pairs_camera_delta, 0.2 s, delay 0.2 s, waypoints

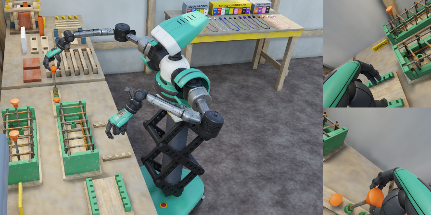R -660 -242 2170, -9 83 54, -95 10 -30, 32, tips 10 23 124, 30 66 125, 9 73 125, -10 43 56, -22 42 51. L -203 120 1624, -7 83 55, 88 -21 43, 41, tips 15 -19 125, 24 -74 125, 6 -74 126, -9 -40 65, -21 -39 60. Base. Camera 1284, 7 -83 -55

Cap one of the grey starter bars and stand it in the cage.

R: position x=-2 y=+15 z=+12 rotation rx=+0.5 ry=+0.4 rz=-0.9 grip=-15 thumb thumb_x=+11 thumb_y=+51 thumb_z=-26 index index_x=-10 index_y=-25 index_z=-10 middle middle_x=-4 middle_y=-29 middle_z=-12 ring ring_x=+0 ring_y=+0 ring_z=+0 little little_x=+0 little_y=+0 little_z=+0 | L: position x=-4 y=+0 z=+1 rotation rx=-0.1 ry=+0.1 rz=-0.2 grip=-1 thumb thumb_x=+0 thumb_y=+0 thumb_z=+0 index index_x=+0 index_y=+0 index_z=+0 ring ring_x=+0 ring_y=+0 ring_z=+0 little little_x=+0 little_y=+0 little_z=-1 | base forward=+0 left=+0 turn_left=+0.0
